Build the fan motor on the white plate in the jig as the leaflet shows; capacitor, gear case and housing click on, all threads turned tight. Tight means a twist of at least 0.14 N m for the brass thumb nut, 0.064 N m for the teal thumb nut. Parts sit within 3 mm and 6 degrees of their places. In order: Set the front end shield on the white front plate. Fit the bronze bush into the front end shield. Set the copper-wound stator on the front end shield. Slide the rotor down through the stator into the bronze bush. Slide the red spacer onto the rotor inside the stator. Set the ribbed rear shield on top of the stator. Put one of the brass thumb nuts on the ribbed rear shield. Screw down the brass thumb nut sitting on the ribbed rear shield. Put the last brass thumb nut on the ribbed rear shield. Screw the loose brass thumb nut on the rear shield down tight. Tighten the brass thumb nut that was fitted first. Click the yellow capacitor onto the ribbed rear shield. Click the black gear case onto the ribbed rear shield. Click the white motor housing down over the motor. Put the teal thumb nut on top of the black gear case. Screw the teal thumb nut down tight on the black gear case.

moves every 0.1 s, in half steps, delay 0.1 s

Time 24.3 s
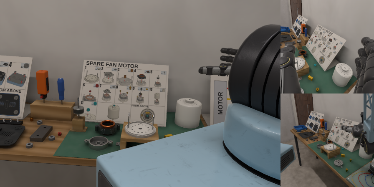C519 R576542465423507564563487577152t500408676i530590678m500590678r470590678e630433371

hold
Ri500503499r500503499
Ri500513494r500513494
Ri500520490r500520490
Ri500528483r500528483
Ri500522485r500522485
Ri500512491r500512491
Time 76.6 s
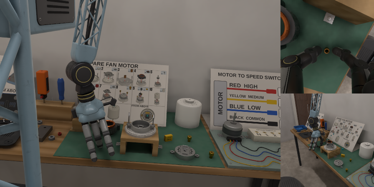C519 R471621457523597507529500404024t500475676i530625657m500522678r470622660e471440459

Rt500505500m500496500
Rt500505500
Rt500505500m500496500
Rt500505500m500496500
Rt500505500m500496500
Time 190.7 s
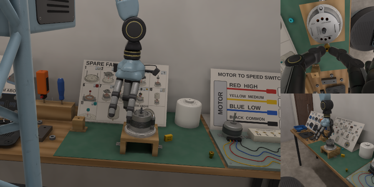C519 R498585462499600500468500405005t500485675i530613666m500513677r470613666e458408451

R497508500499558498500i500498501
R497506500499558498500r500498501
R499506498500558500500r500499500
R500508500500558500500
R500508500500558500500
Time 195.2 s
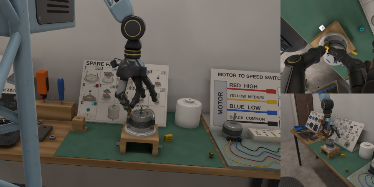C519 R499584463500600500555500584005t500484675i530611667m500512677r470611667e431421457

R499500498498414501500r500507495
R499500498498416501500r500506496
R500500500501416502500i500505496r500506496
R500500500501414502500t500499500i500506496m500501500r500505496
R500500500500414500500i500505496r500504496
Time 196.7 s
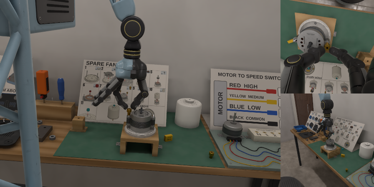C519 R498584463500600500402500479008t500483675i530622659m500514678r470624657e447412454

R500500497501414502500
R499500498498412501500
R500500500500412500500i500504496
R500500500500410500500
R502500499501408502500
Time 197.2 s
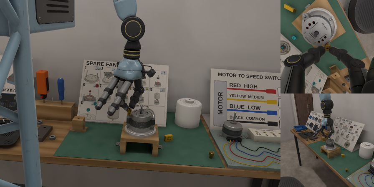C519 R498584463500600500448500414008t500483675i530622659m500515678r470624657e456408451

R500500500500404503500e558482480
R500500500500400500500
R501498502501394502500m500501501
R502500499500388503500
R502500499500386503500
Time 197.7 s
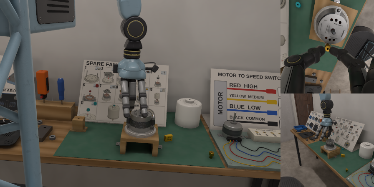C519 R499584463500600500540500408009t500483675i530622659m500516678r470624657e471404446

R501500502501390502500
R501500502501424502500
R500500500m500499499
R497500500500496500500
hold
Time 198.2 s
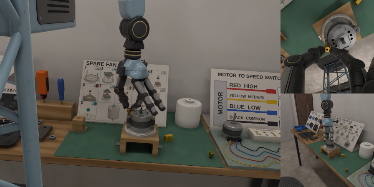C519 R499584463500600500583500444009t500483675i530622659m500515678r470624657e477403443

Ri500503498m500499500
R500506497m500498499
R499512498500502500500t500507498i500499500m500488496r500498502
R499514498500518500500t500509497i500494505m500486494r500495504
R498512497500542500500t500504499i500493506m500493498r500495505
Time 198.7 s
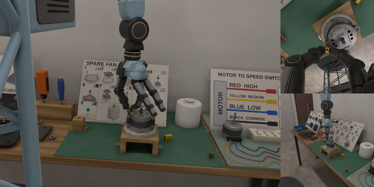C519 R499585463500600500579500439005t500484675i530622659m500513677r470622659e477404444

R498510497500556500500m500495499
R498508497500558500500t500503499i500496503m500496499r500498502
R498508497500558500500i500498501m500495499r500499500
R496508498500558500500r500501499
R496508498497558500500i500501499
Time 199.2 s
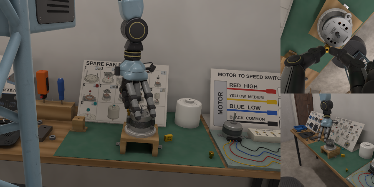C519 R499585462500600501539501408006t500484675i530615664m500513677r470618662e473405446

R496508498497558500500r500498501
R497508500499558498500
R499508498500558500500
R499506498500558500500
R497508500500558500500
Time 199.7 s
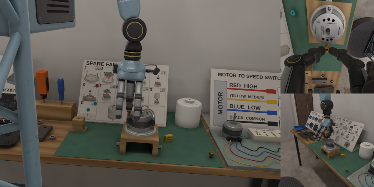C519 R499585462500600500487500401006t500484675i530616664m500513677r470616664e463407449

R497508500499558498500
R497506500499558498500
R497508500500558500500
R497508500500558500500
R500508500500558500500
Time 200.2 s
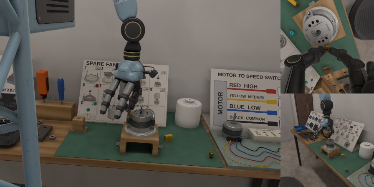C519 R498585462500600500439500421006t500484675i530616664m500513677r470616664e455410452

R498506501500558500500
R498506501500558500500
R498508501499558498500
R498508501499558498500
R498508501500558500500
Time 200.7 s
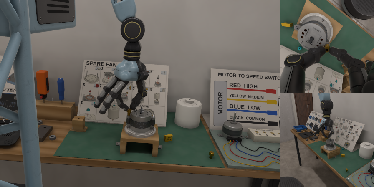C519 R498585462500600500408500462006t500484675i530616664m500513677r470616664e448413454

R498508501500558500500
R498506501500558500500
R498506501500558500500
R498508501500558500500
R501508502500558500500
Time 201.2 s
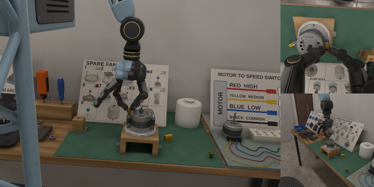C519 R498585462500600500401500514006t500484675i530616664m500513677r470616664e443415455

R500508503500560500500
R500506503500560500500
R501506502500558500500
R501508502500558500500
R501508502500558500500
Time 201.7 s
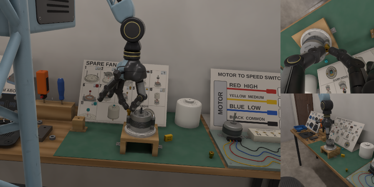C519 R498585463500600500422500562006t500484675i530616664m500513677r470616664e439417456

R501506502500558500500
R501506502499558498500
R501508502499558498500
R501508502500558500500
R501508502500558500500
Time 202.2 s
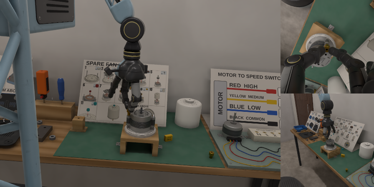C519 R498586463500600500464500593006t500484675i530616664m500513677r470616663e436419457

R501506502500558500500
R501506502500558500500
R501508502500558500500
R503508500500558500500
R501506502500558497500
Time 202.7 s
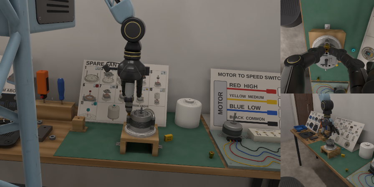C519 R498586463499600500515500599006t500484675i530616664m500513677r470616663e434421458

R501506502500558497500
R501508502500558500500
R503508500500558500500
R503508500500558500500m500497499r500500501
R500506500502558499500
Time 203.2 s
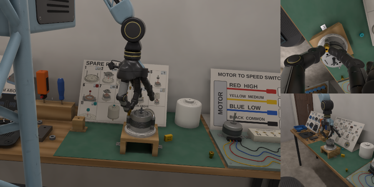C519 R498586463500600500563500578006t500484675i530616664m500513677r470617663e432422458

R503506500502558499500
R503508500500542500500r500502498
hold
R501506502500504500500
hold
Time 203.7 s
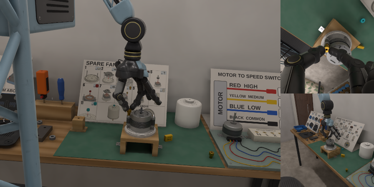C519 R499586463500600500583500556006t500484675i530616664m500513677r470615665e432423458

R500500500
R501496502
R504494502i500499501
R504494502499476498500t500504499i500498502r500504497
R501496502499442498500t500498501i500502499m500504502r500507494
R498500501500420500500i500509493
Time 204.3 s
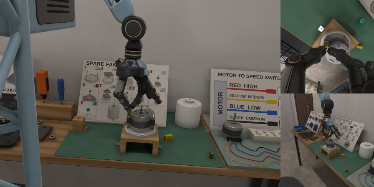C519 R499584463500600500579500561000t500486674i530616664m500510676r470615665e431422458

R500500500501422502500
R502500499500454500500r500505496
Ri500502498
R498500501r500505496
Rr500505496
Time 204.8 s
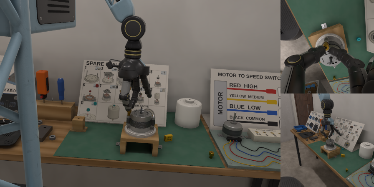C519 R499584463501600500540500592007t500484676i530624658m500514678r470621660e433420457

Ri500503497
Rt500501500i500503497m500499500
R497508500t500502499i500502498m500496498r500501499
R497514500500502500500t500500501i500503498m500499500
R499516498500520500500t500502500i500502498m500496499
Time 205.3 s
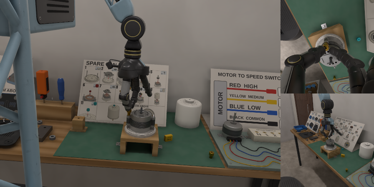C519 R499585463501600500541500591004t500485675i530622660m500512677r470623659e433421457

R500512500500542500500t500503499i500499500m500494498r500499501
R500508503502556499500i500496504r500498502
R500508503502558499500i500493506r500497503
R501508502502558499500i500493505r500497503
R501508502500558500500i500496503r500497502
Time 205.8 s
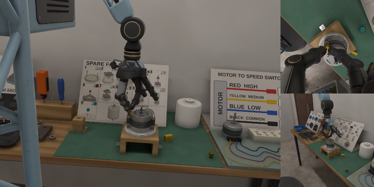C519 R499585463501600500570500571002t500486674i530620661m500512677r470621661e432422458

R501506502500558500500i500497502
R500506503502558499500i500498502r500499501
R500508503502558499500r500496503
R501508502502558499500
R501506502502550499500i500500499r500499500
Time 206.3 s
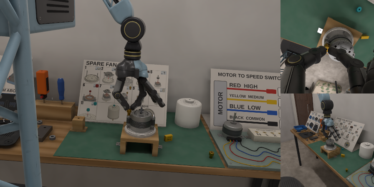C519 R499585463500600500598500521002t500486674i530614666m500511677r470616665e431423458

R500506503500528500500i500501499r500499500
Ri500500499r500499501
hold
hold
R501492502r500499500e448530505
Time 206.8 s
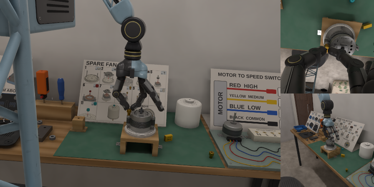C519 R499585463500600500600500504001t500486674i530613666m500511677r470614666e430423458

R500484503502498499500t500500501i500504497m500498499r500504497e432536504
R497488502502472499500t500497501i500508495m500504501r500510492e456522501
R500494500500440500500t500496502i500508494m500506502r500511491
R504500499500420500500i500508494
R501500502500416500500m500503501
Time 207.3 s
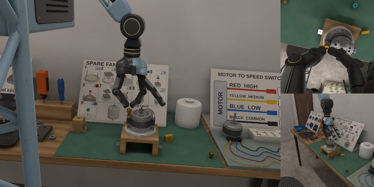C519 R499583463500600500595500532005t500484675i530621660m500513677r470622659e422428458

R498500501500416500500
R500500500498416501500
R500500500498416501500e496504501
R498500501500416500500
R497500500500416500500
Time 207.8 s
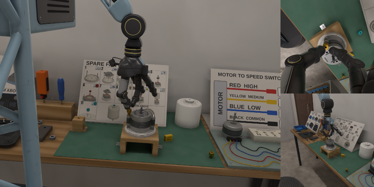C519 R499583463500600500544500590008t500483676i530624657m500515678r470624657e422427458

R499500498500416500500
R500500500500416500500
R500500500500416500500
R499500498497416500500
R499500498497416500500
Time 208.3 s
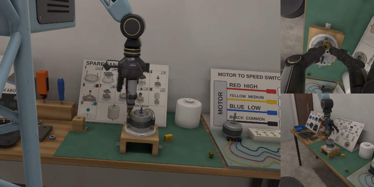C519 R498583463500600501469500595008t500483676i530625657m500515678r470624657e423426458

R498500501500416500500e497500500
R500500500500416500500
R499500498500416500500
R500500500498416501500
R502500499498416501500
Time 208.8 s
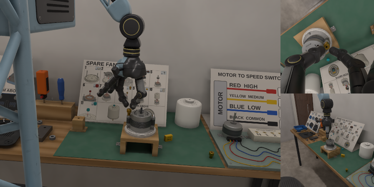C519 R498583463501600500411501545008t500483676i530625657m500515678r470624657e424425458

R502500499500416500500
R499500498500418500500e502496499
R499500498498418501500
R499500498498416501500
R502500499500416500500e504496499
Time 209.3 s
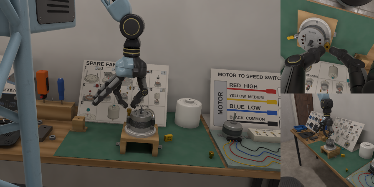C519 R498583463501600500405500470008t500483676i530625657m500515678r470624657e425424458

R502500499500416500500
R500500497500416500500
R500500500500416500500
R502500499498416501500
R500498500498416501500
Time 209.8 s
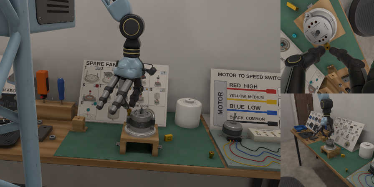C519 R498583462501600500446501416008t500483676i530625657m500515678r470624657e427423458

R500500500500416500500e538474494
R502500499500416500500e575450485
R504500499498416501500e572454485
R503498500500416503500
R497500502500422503500
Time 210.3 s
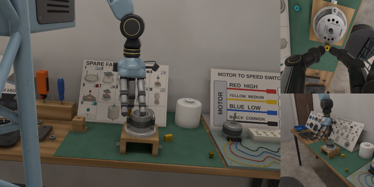C519 R499583462501600500529500404008t500483676i530625657m500515678r470624657e440414455

R497500500500450500500
hold
hold
hold
Rt500501500m500499500
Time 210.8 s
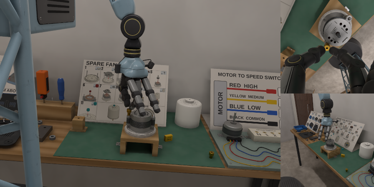C519 R499583462501600500556500417008t500483676i530625657m500515678r470624657e442413454

R500506500t500503499m500496499r500499501
R499514498500504500500t500501500m500499500r500501500
R499514498500524500500
R500510497500544500500
R499508498500556500500
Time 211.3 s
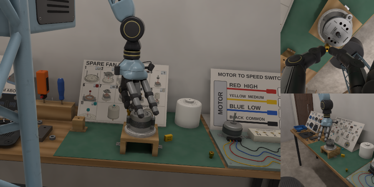C519 R499585462501600500546500411004t500485676i530625657m500512677r470624657e442415455

R499508498500558500500
R499506498500558500500m500501501r500502498
R499506498500558500500
R499506498500558500500
R497506500500558500500m500501501
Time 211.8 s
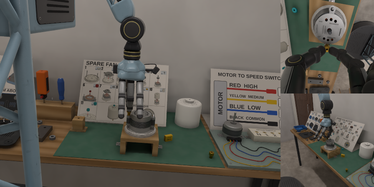C519 R498585462500600500495500400006t500484676i530625657m500513677r470623659e439417456

R497508500500558500500m500501502
R499506498500558500500
R499506498500558500500
R500508500500558500500t500501500
R498508501500558500500
